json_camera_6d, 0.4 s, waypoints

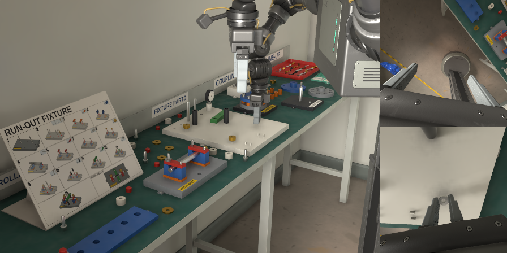R 265 -27 2117, 0 93 37, 30 -35 89, 21. L 111 -107 1195, 0 93 37, 2 -37 93, 110. Base. Camera 781, 0 -93 -37
{"right": {"position": [0.265, -0.027, 2.117], "rotation": [-0.953, -0.114, 0.281, 0.303, -0.351, 0.886], "gripper": 0.021}, "left": {"position": [0.111, -0.107, 1.195], "rotation": [-1.000, -0.006, 0.020, 0.021, -0.365, 0.931], "gripper": 0.110}, "base": [0.000, 0.000, 0.000]}

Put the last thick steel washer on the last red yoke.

{"right": {"position": [0.171, -0.026, 1.989], "rotation": [-0.919, -0.143, 0.367, 0.393, -0.339, 0.854], "gripper": 0.000}, "left": {"position": [0.111, -0.106, 1.194], "rotation": [-1.000, -0.007, 0.021, 0.022, -0.366, 0.930], "gripper": 0.110}, "base": [0.000, 0.000, 0.000]}
